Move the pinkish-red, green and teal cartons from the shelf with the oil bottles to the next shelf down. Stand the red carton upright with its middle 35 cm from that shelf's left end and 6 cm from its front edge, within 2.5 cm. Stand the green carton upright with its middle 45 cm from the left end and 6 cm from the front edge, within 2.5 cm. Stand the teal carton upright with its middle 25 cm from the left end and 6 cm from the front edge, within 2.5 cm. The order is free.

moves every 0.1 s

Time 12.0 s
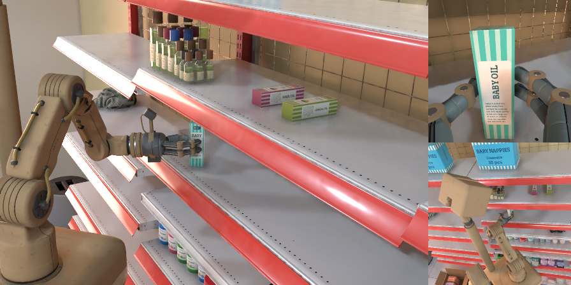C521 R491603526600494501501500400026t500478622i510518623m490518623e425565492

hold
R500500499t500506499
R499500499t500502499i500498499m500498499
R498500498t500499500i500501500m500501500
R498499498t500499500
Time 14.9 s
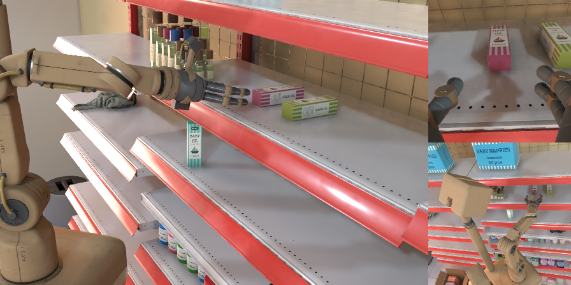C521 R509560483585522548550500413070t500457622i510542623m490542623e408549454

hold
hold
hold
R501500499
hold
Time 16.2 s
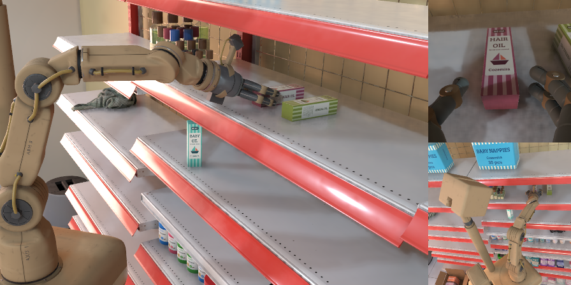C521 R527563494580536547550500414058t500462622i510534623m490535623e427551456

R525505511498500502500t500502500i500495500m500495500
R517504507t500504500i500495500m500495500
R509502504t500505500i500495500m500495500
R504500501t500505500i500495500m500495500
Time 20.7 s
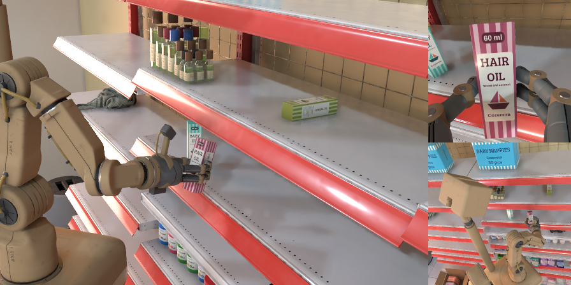C521 R494598480567520572573502431029t500476622i510519624m490519623e420549451

hold
R503500503502499499500
R506501509504498497500
R511502518507497493500
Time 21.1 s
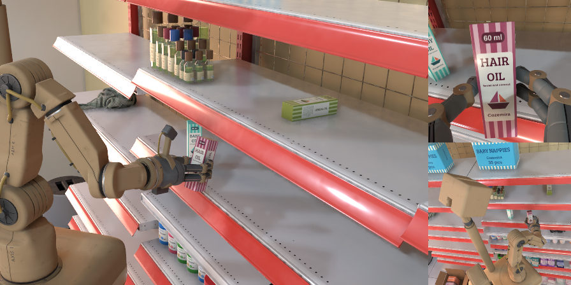C521 R495598481566517573574503432029t500476623i510519624m490520623e423550451

R515503526510496490500
R516505530511496489500
R516507531511497490500t500508498i500494498m500495499
R513507528509498491500i500493498m500494499
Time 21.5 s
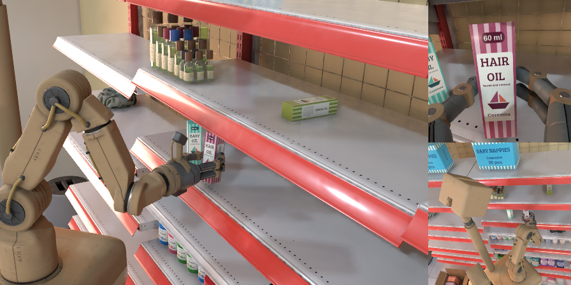C521 R501600495563495578578502437029t500476623i510519624m490520623e441556452

R509507522507499493500t500509498
R505507513505500495500
R502507506t500508498i500494498m500495498
R500506501t500506498i500495498
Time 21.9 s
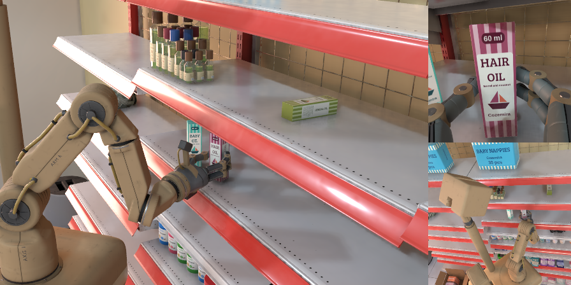C521 R504603503562485577578500438028t500476623i510519624m490520624e450562457

R500504499
R500501499m500496499
Ri500495499
hold
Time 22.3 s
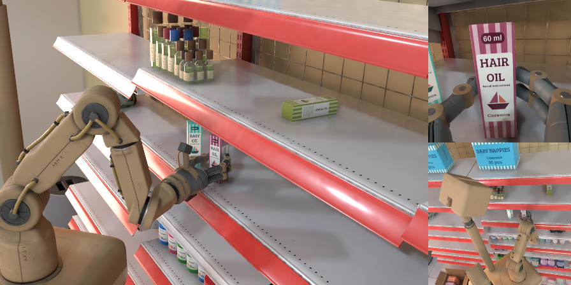C521 R504604503561485577578500438029t500476622i510519623m490519623e451563457

hold
R500500498t500503499i500497499m500498499
R499500497t500499500i500499500m500499500
R499500497i500501500m500501500
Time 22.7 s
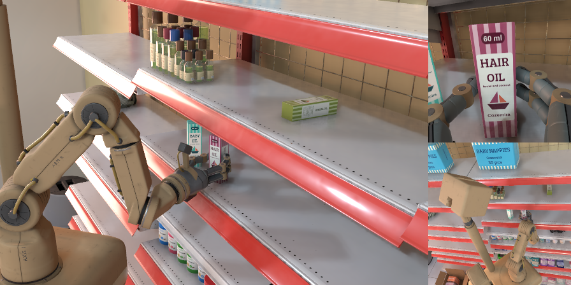C521 R504604503562485577578500438030t500475622i510519623m490520623e451563457

R498500496t500498500i500502500m500502500
R496496492500500501500t500498500i500503500m500503500
R494491486499500502500t500497500i500503500m500503500
R489485474498500503500t500492500i500510500m500510500
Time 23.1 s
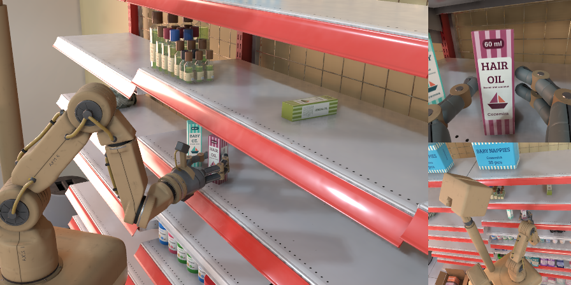C521 R502602500562486578578501438035t500473622i510522624m490522623e448560455

R484480462497501504500t500488500i500515500m500514500
R484478455496502505500t500484500i500519500m500518500
R486477453495504506500t500489500
R488475454495507506500
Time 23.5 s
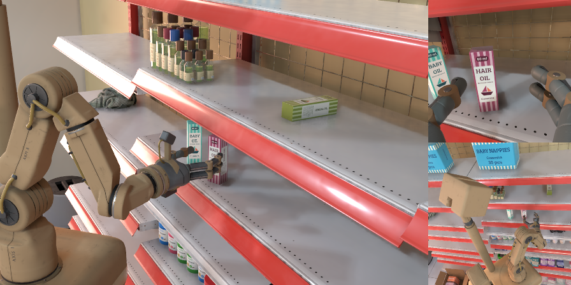C521 R496593482565496576576503435066t500458623i510539624m490538624e430552448

R490472456495509506500
R496468462494509505500
R504464469494509505500
R515460476495509504500
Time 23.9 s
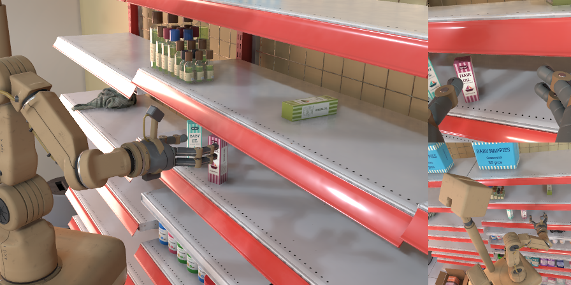C521 R494580465574508567567502426071t500457622i510542624m490542623e414549453

R524458482496509503500
R532460489496508503500
R537465494497508503500
R541476497498508503500
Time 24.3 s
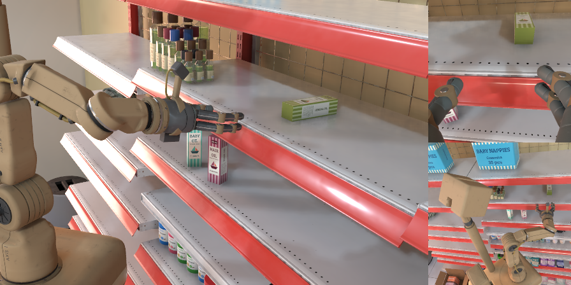C521 R507564461581517557557500418071t500457622i510542624m490542623e414549453

R542486500498508503500
R534494501498506503500
R524500501499504502500
R512502501
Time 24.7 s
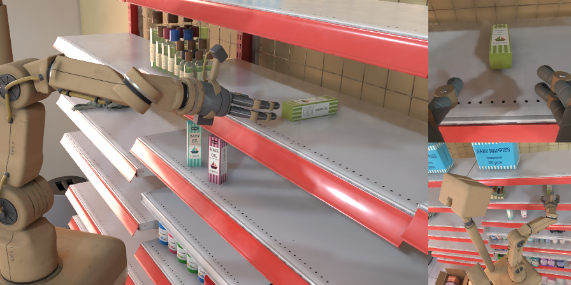C521 R521560461584523549550500414071t500457622i510542624m490542623e423550450

R504501500
hold
hold
R507501502499501501500t500507500i500496500m500496500
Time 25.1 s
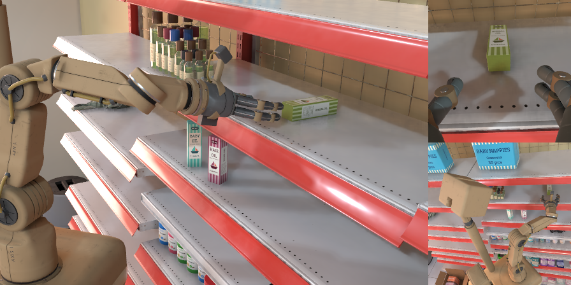C521 R522560462585522549550500413071t500457622i510542624m490542623e423550450

R515503506499501503500
R524504512498500505500t500506500m500496500
R532505516496500506500t500502500i500496500m500495500
R534505517496500506500i500496500m500495500
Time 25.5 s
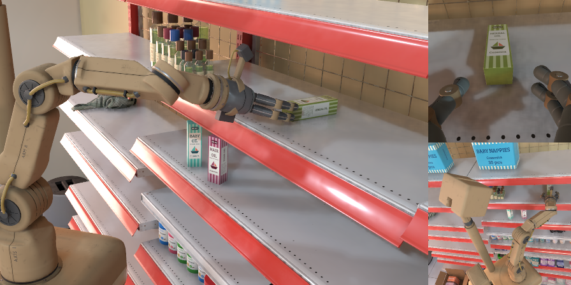C521 R531562467583530547549500413061t500463622i510538624m490538623e433552450

R533505516497500505500i500496500m500495500
R528504513498500504500t500502500i500496500m500495500
R523503510499500503500t500504500i500495500m500495500
R515503507i500495500m500495500
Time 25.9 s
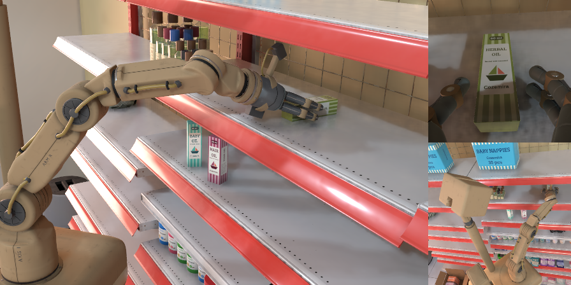C521 R544564474581537546549500413054t500464622i510534624m490532623e448560451

R509502504t500505500i500495500m500495500
Rt500505500i500495500m500495500
R501500499t500505500i500495500m500495500
Rt500505500i500494500m500495500
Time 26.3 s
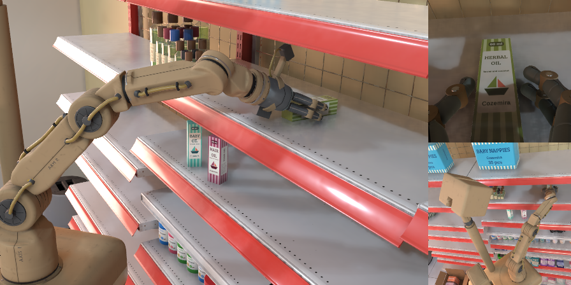C521 R546565475581537546549500413044t500470622i510528624m490527623e451563452

Rt500505500i500494500m500494500
Rt500505500i500494500m500494500
Rt500506500i500494500m500494500
Rt500506500i500494500m500494500
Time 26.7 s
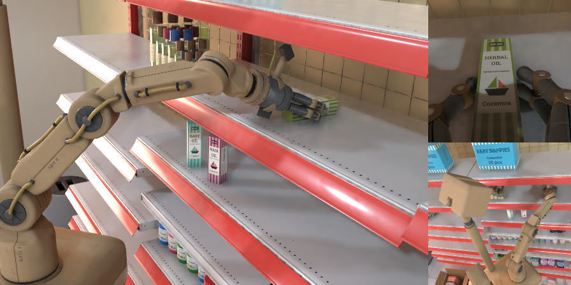C521 R546565475581537546549500413032t500475623i510522624m490521624e451563452

Rt500501500i500494500m500499500
Rt500502499i500498499m500498499
Rt500506498i500496498m500495498
R498497498t500510497i500495498m500493498
R495494496501500499500
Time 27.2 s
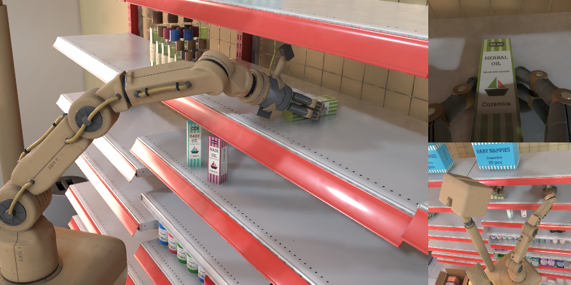C521 R546564475581537546549500413029t500476622i510520623m490520623e450562452

R486492490
R476493484500500499500
R465495479t500508498
R457498475499500501500
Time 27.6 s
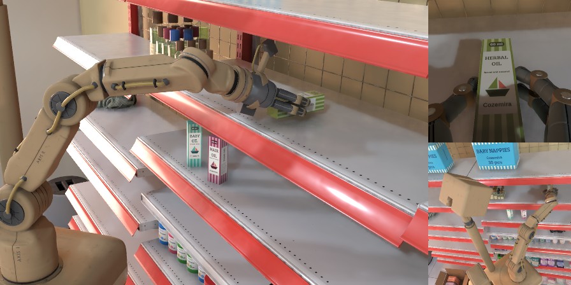C521 R539562471581536546549500413029t500477622i510520623m490520623e439555450

R454500474498500503500
R456501475497499505500
R460503477496499509500
R465506479494500512500
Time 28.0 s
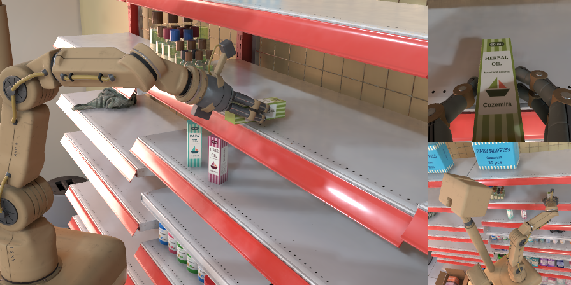C521 R519562460579541545550499413029t500477622i510520623m490520623e424550450

R475512484494500512500
R485517489496500509500
R493521493497500505500
R496522496
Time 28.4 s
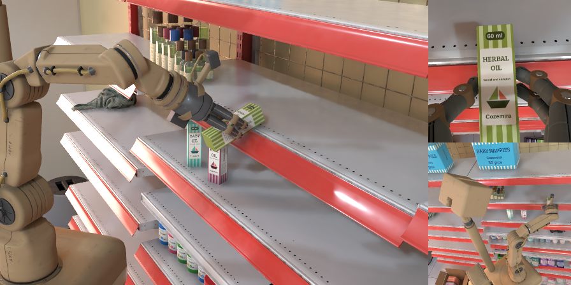C521 R509569454573555541549500413029t500477622i510520623m490520623e420549451

R495521495500500501500
R491520493501500500500
R486520491502499496500
R481521489504498493500
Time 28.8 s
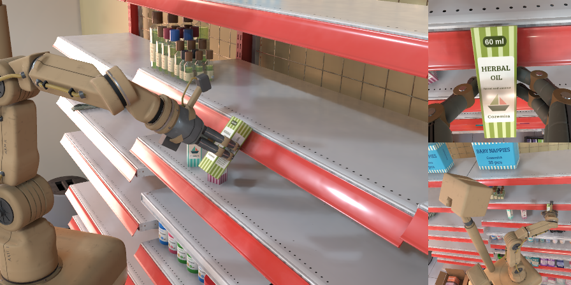C521 R505578452574552543550500413029t500477622i510520623m490520623e416549452

R481524490506497492500
R483527493506496492500
R489529499507495491500
R497529506507494490500
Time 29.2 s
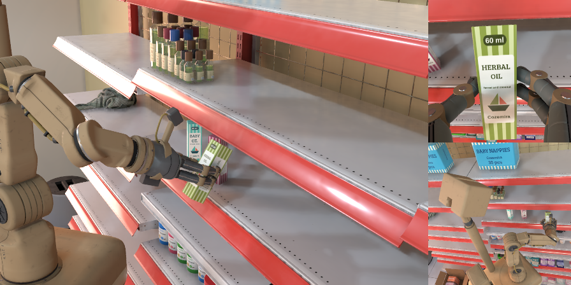C521 R498589450578537551555501416029t500477622i510520623m490520623e415549452

R507526515508493489500
R514522522509493488500
R516516521507495489500
R514510517505497492500
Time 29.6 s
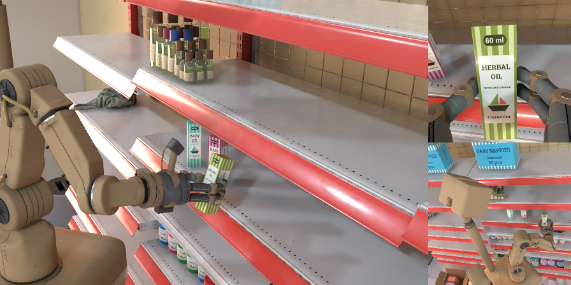C521 R502598459577517561562501421029t500477622i510520623m490520623e427551445

R508505510503498495500
R503501503
hold
hold
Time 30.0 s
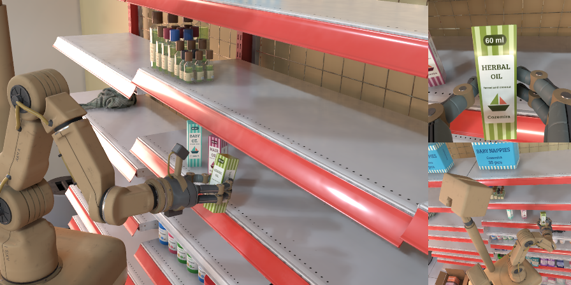C521 R504599462577512563563501423029t500477622i510520623m490520623e431552444

hold
hold
R504500505502499498500
R509500512505498495500
R516502522508497491500
